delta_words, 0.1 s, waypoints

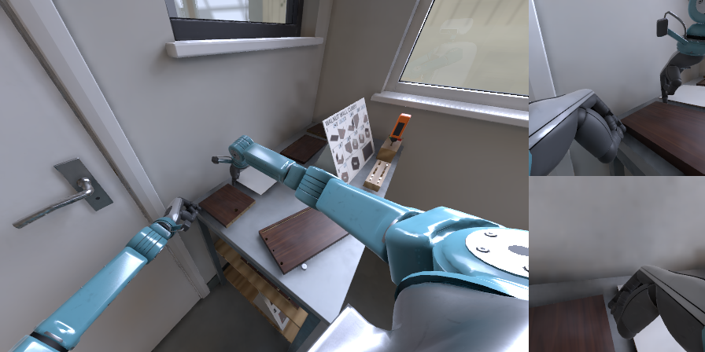R -129 499 564, -16 97 -20, -10 19 98, 0, tips 21 45 80, 17 48 125, 7 43 74. L -244 503 423, 44 71 55, 50 31 -81, 0, tips 21 -44 80, 17 -48 125, 6 -43 74. Base. Head -35 39. Camera 1300, 0 63 77, 100 0 0

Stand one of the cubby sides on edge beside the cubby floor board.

R left 4 down 8 near 6 tipaway 0t500500500i500500500m500500500 L right 6 down 7 away 8 tipaway 0t501499501i500500500m500500500 B500500500 E503501
